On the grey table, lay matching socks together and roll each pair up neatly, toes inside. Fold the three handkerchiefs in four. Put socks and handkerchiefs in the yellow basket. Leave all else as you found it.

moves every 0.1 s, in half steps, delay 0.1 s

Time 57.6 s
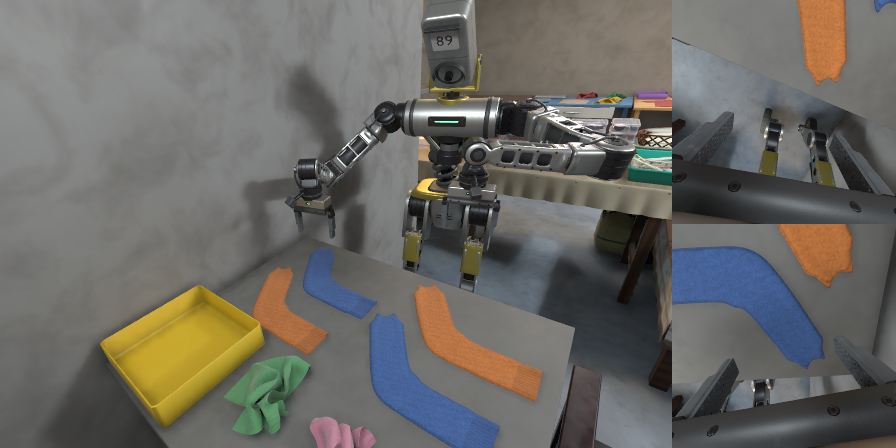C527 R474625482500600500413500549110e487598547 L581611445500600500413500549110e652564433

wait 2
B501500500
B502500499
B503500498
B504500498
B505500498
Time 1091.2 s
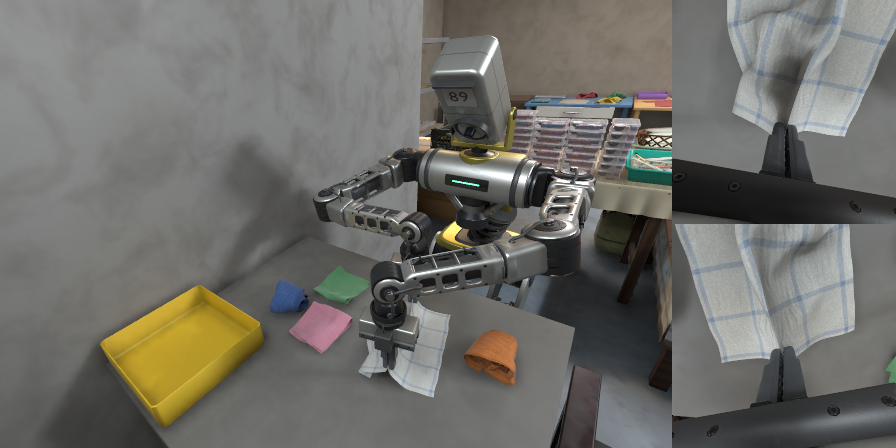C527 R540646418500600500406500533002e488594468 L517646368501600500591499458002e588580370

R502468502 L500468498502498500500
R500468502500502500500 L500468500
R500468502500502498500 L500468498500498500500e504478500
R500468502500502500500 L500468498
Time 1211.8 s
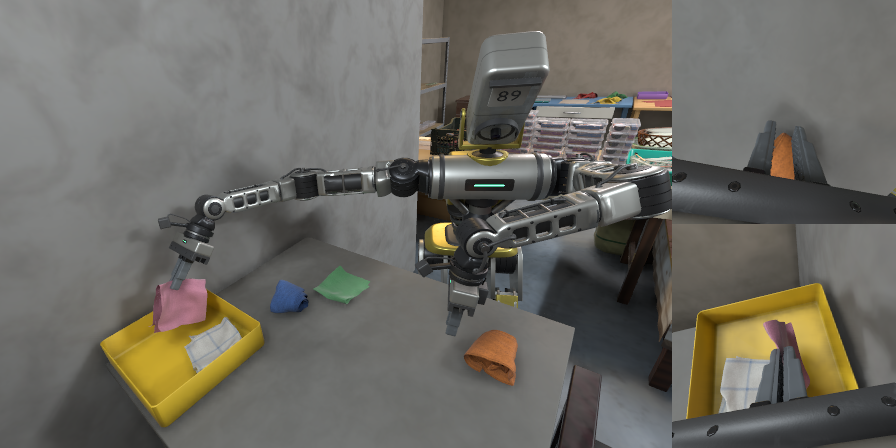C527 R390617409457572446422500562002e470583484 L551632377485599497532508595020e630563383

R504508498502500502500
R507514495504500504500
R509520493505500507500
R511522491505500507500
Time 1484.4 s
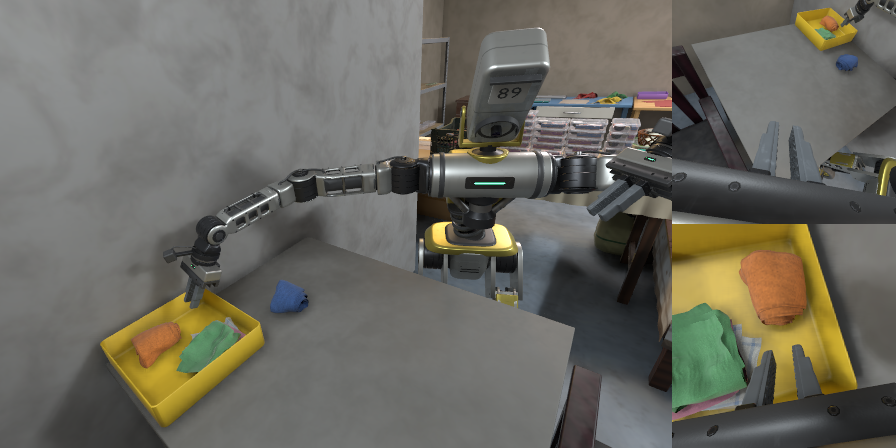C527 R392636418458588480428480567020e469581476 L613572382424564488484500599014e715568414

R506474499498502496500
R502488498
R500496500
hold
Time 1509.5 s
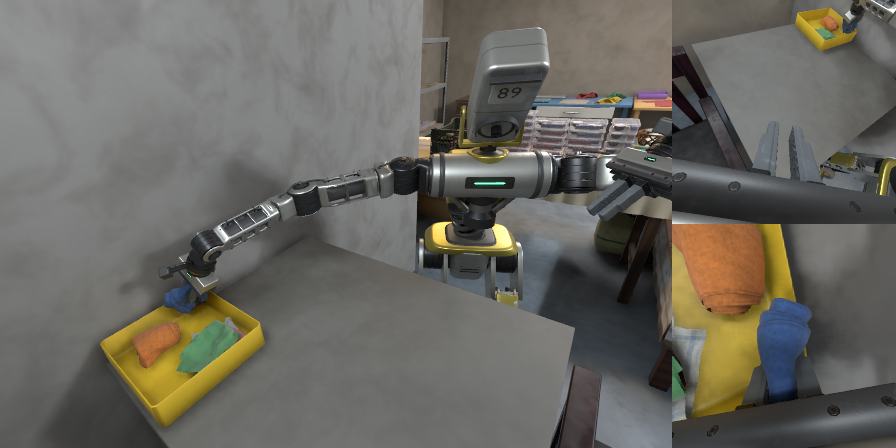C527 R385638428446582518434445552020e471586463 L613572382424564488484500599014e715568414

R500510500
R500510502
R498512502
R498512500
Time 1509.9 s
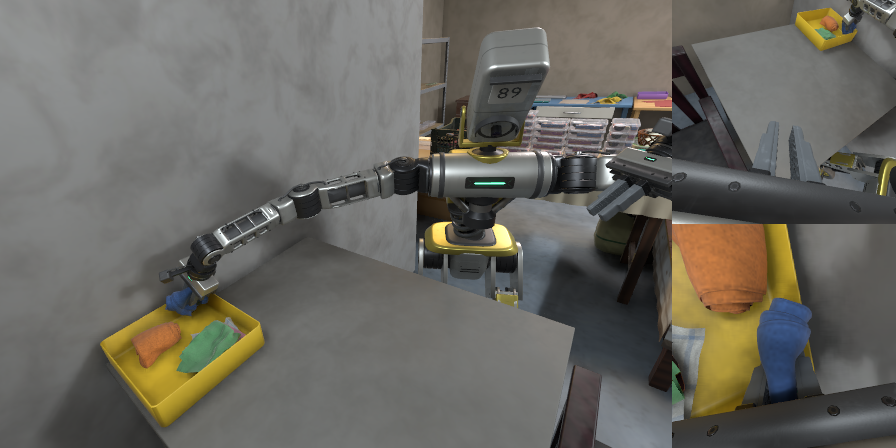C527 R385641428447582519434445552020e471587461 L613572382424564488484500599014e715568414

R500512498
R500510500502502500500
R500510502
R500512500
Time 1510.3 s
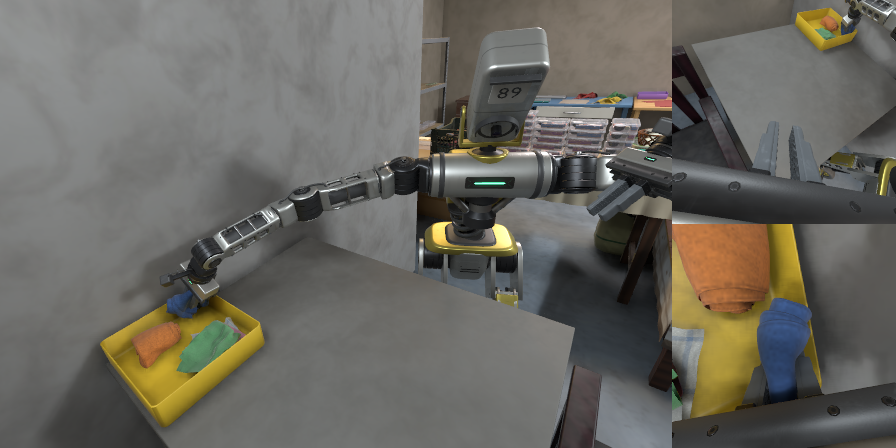C527 R385643428447582520434445552020e472588459 L613572382424564488484500599014e715568414

R500512500500500498500
R502510498498500498500
R502510496
R504510498
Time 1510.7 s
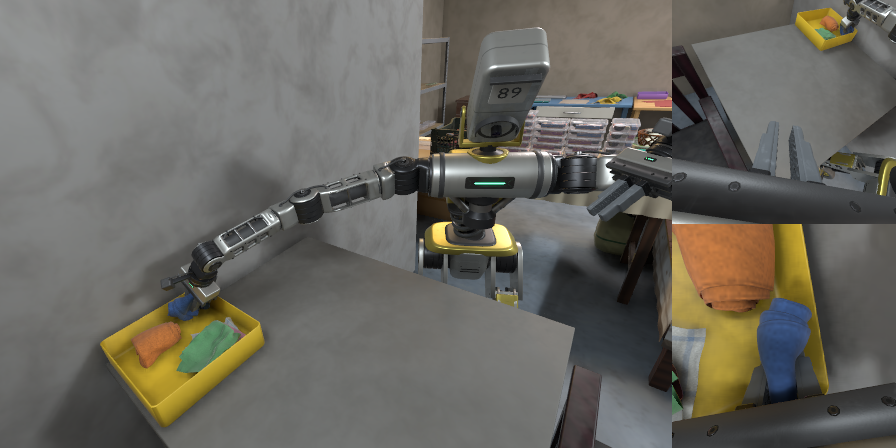C527 R385646428448583520434446552020e472589458 L613572382424564488484500599014e715568414

R504512496
R504510496
R507508495498502498500
R507508495
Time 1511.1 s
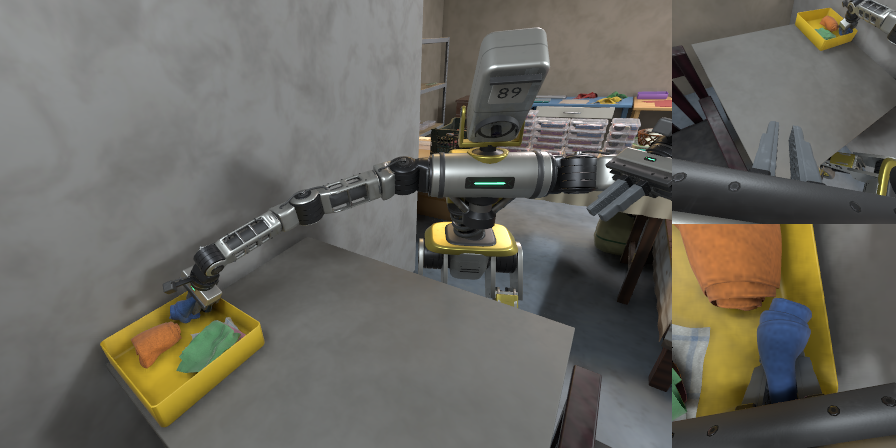C527 R386648427448583520434446552020e472590458 L613572382424564488484500599014e715568414

R507508495
R507508495
R507506495
R509506493
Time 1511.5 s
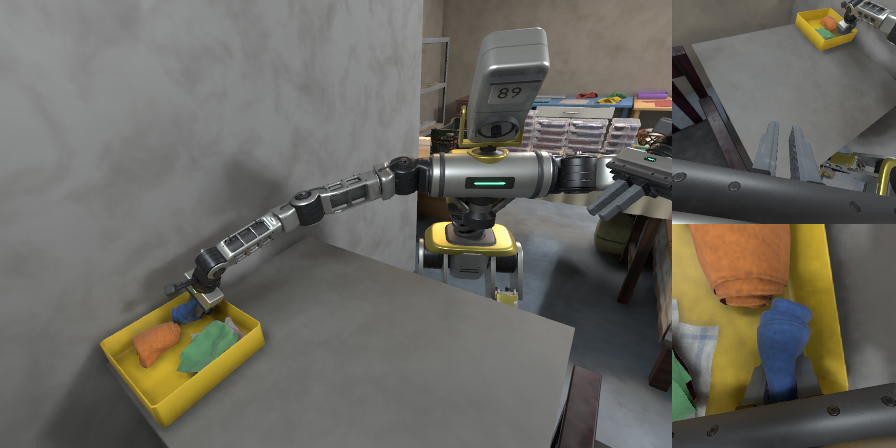C527 R387650426449584519434447553020e472591458 L613572382424564488484500599014e715568414

R509504493
R507502495
hold
R500502500
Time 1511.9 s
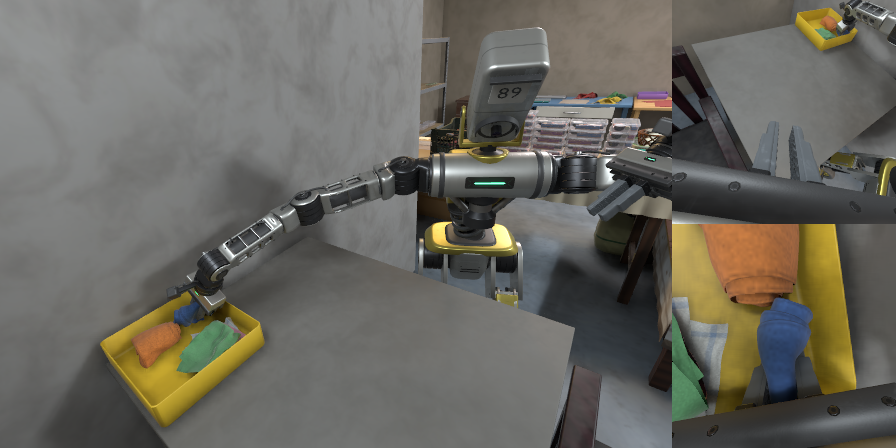C527 R389651424449584519434447553020e472591458 L613572382424564488484500599014e715568414

R500502500
hold
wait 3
R498498502500498500510
R496496504
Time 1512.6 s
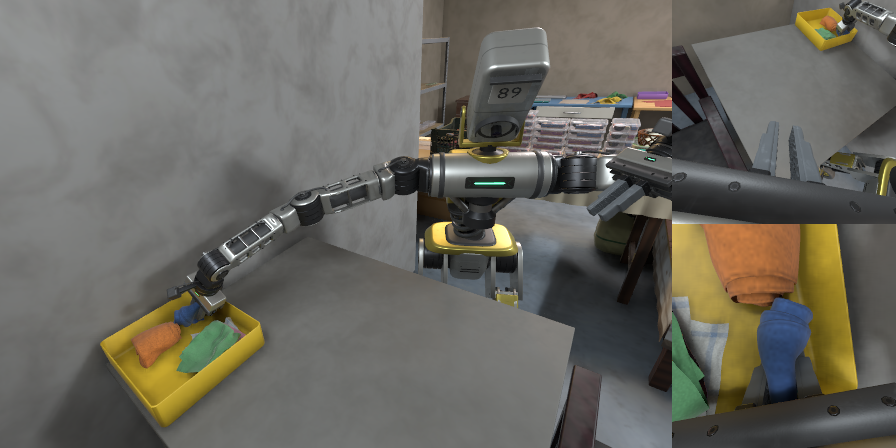C527 R389651424449584519434447553020e472591458 L613572382424564488484500599014e715568414

hold
R498498500498500500497
hold
hold
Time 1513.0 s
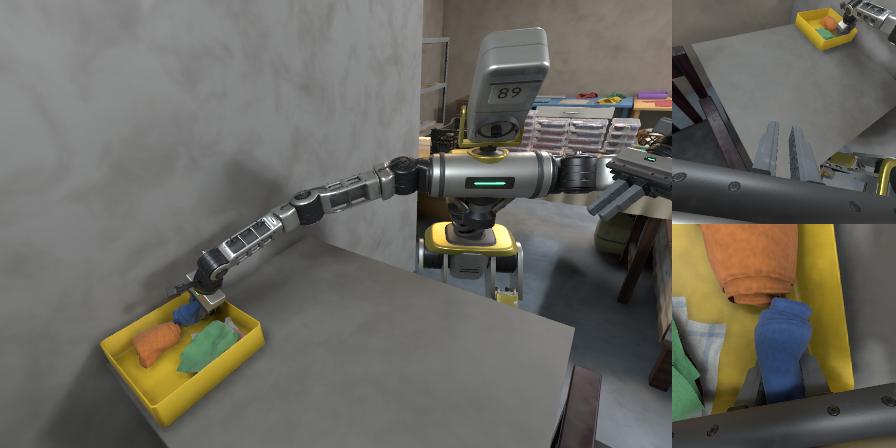C527 R389650425449584519433447552028e472591459 L613572382424564488484500599014e715568414

hold
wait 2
R500500500502500500503
hold
hold
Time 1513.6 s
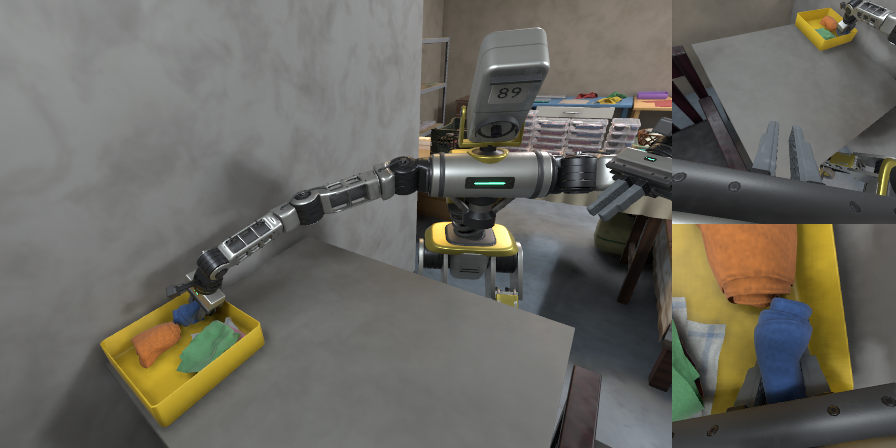C527 R389650425449584519433447552031e472591459 L613572382424564488484500599014e715568414

R500500500500502502497
hold
R500500500500500500500
hold
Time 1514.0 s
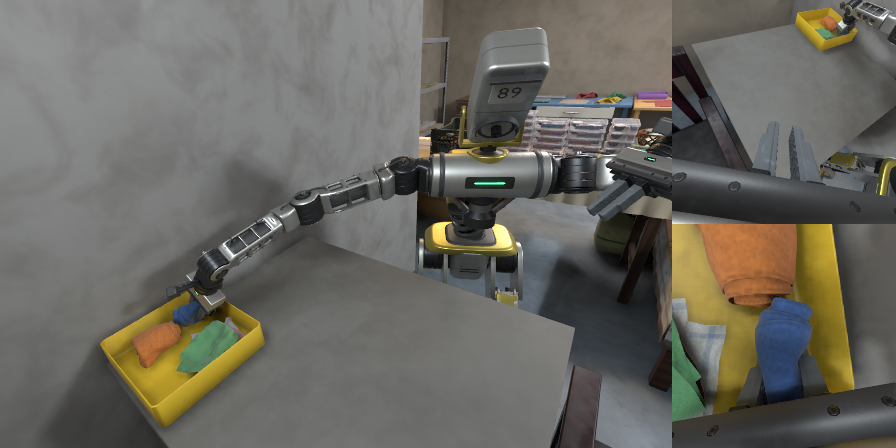C527 R389650425448583519434446553028e472591459 L613572382424564488484500599014e715568414

R500500500498500500522
hold
R498498502500500500500
R496496504
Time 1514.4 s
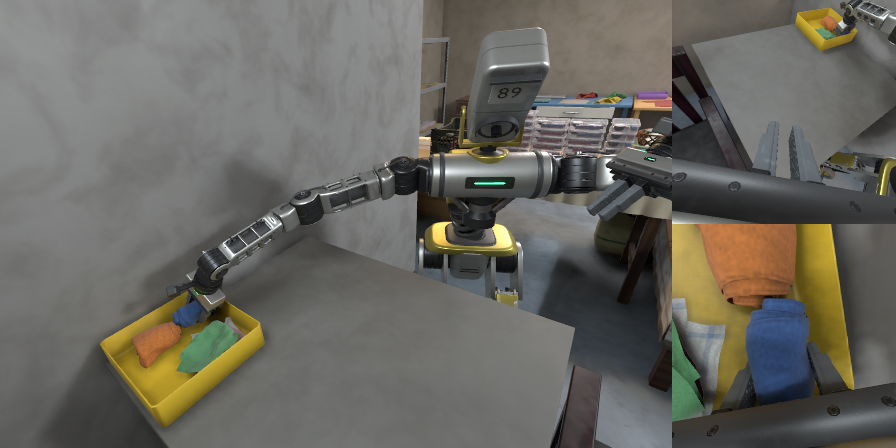C527 R388650425448583519434447553050e472591459 L613572382424564488484500599014e715568414

R495494506
R495494506500502500500
hold
hold
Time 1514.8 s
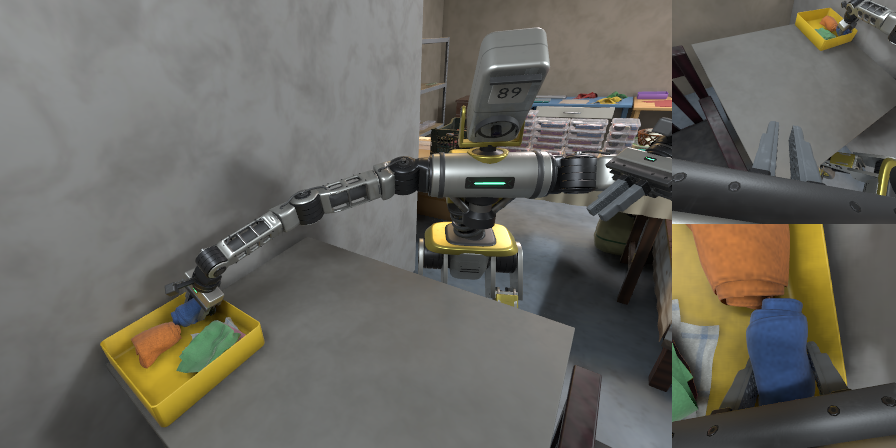C527 R388649426448583519434447553050e472591459 L613572382424564488484500599014e715568414

R500500500
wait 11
R500498500
R502494498
R506488497
R508484497498498500500
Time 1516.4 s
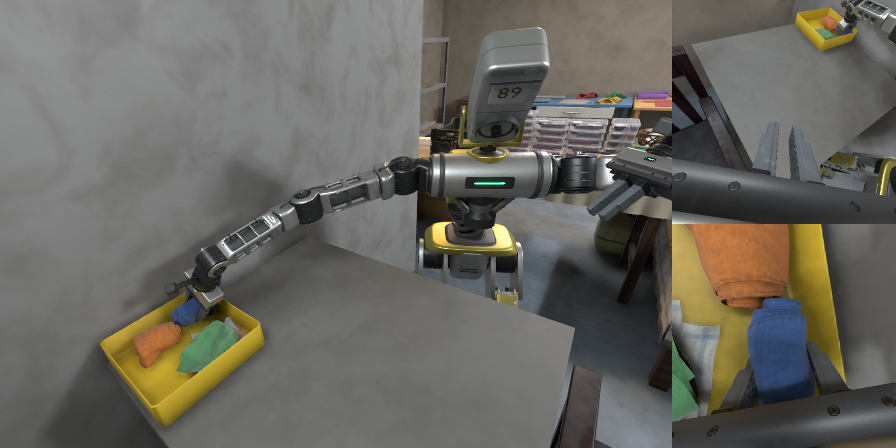C527 R388648425448583519434447553050e472590459 L613572382424564488484500599014e715568414

R508482497
R508482497
R509482493498498500500
R511482495
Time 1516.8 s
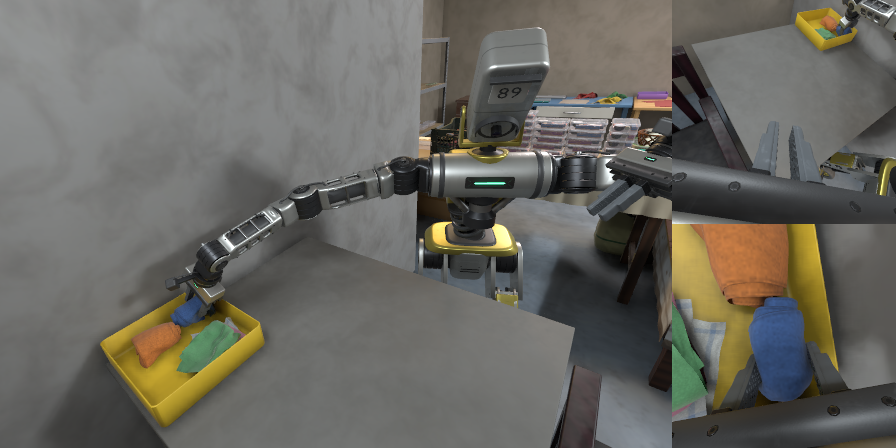C527 R390644425448584518433447553050e471589463 L613572382424564488484500599014e715568414

R511482495496500500500
R509484495496500498500
R509484495496498498500
R509482495496498498500
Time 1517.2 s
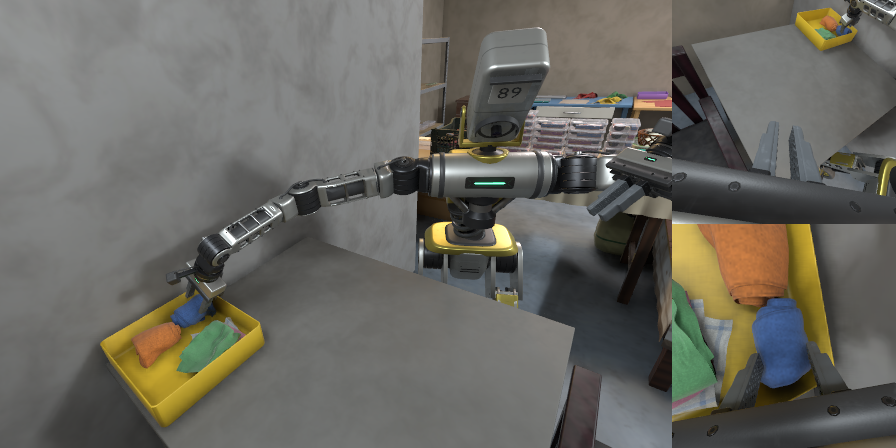C527 R392641424449584516433449554050e470587466 L613572382424564488484500599014e715568414

R509482495494498497500
R509482495
R509482495496500498500
R509482495494500497500
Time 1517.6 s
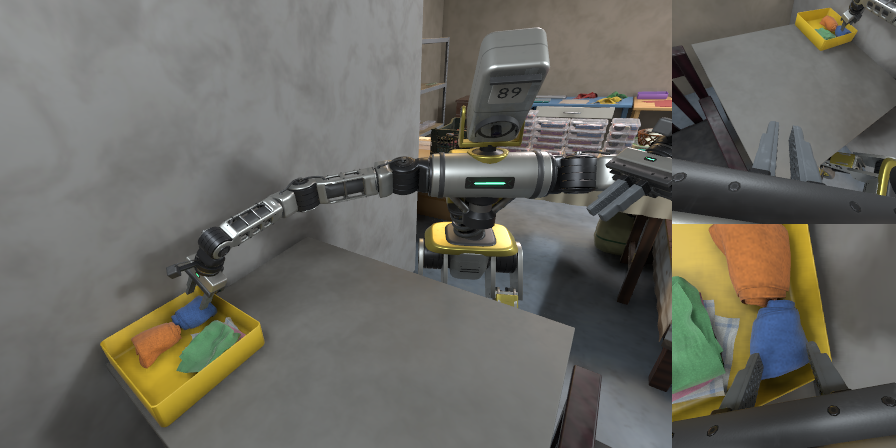C527 R394637422450586512431452554050e470585469 L613572382424564488484500599014e715568414

R508482497492498495500
R508482497493498493500
R508482497493498493500
R506482497492500495500
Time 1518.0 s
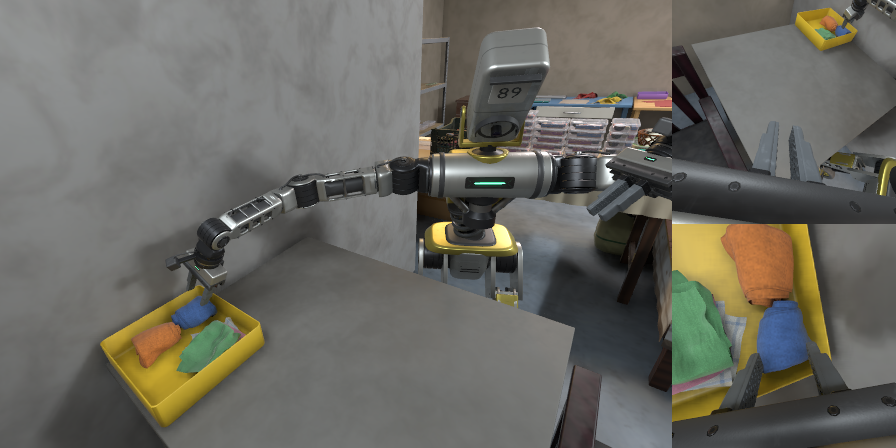C527 R395633422453588508429457556050e470584471 L613572382424564488484500599014e715568414

R506482497493500493500
R509482495493498493500
R506486497494498495500
R504492498496500498500
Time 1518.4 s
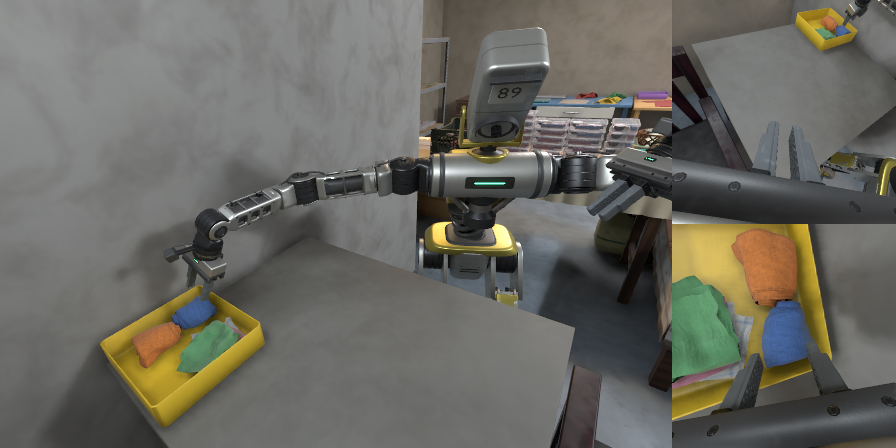C527 R397629421457590502427464558050e469583473 L613572382424564488484500599014e715568414

hold
hold
hold
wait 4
R504490500498500498540 L500500500500500500540
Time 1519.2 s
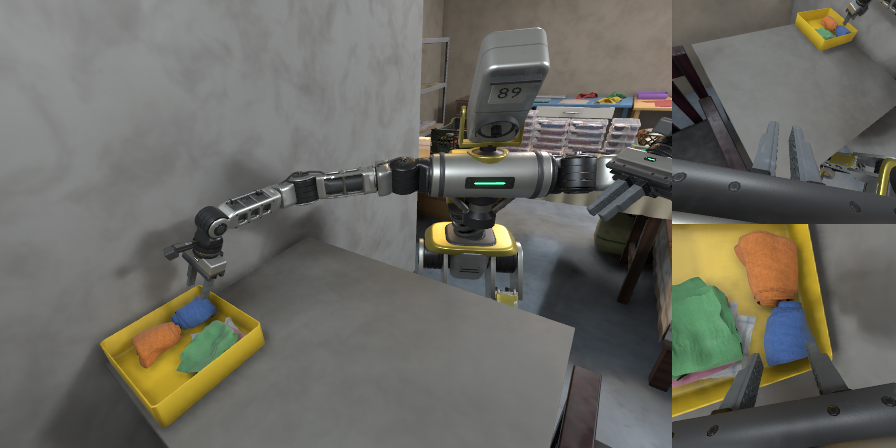C527 R397628421458591501427465558050e469582473 L613572382424564488484500599014e715568414

R512480501494500497500 L500500500500500500540
R526462505490500495500 L500500500500500500540
R538450506489500491500 L500500500500500498536
R544448506487498489500
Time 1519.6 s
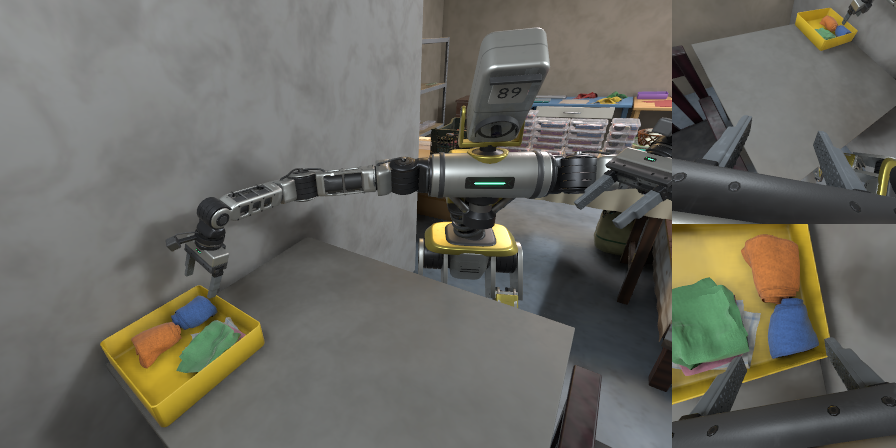C527 R401623421460592497426470560090e469581477 L613572382424564488484500599086e715568414

R548454507487498489500
R549460509489500491500
R551466509491500491500
R553468509491500493500
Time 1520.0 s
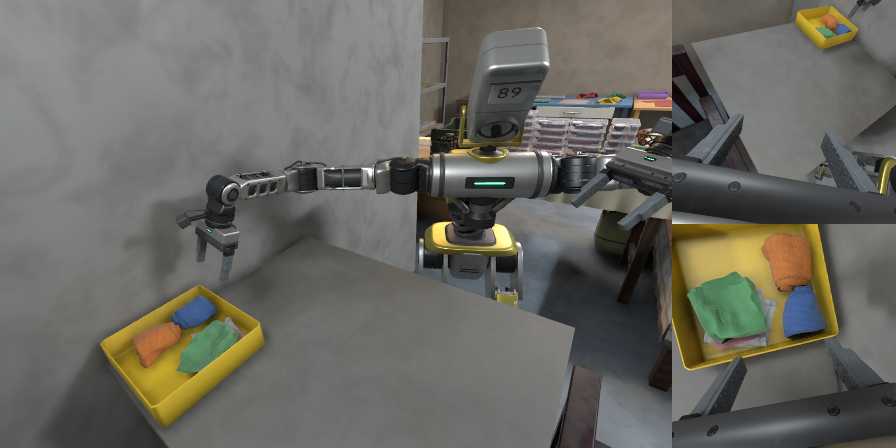C527 R412613423467594488423481561090e470579486 L613572382425565488484500599090e715567414

R557470510491500493500
R559472510493500491500
R561474510493500491500
R565478512491500493500
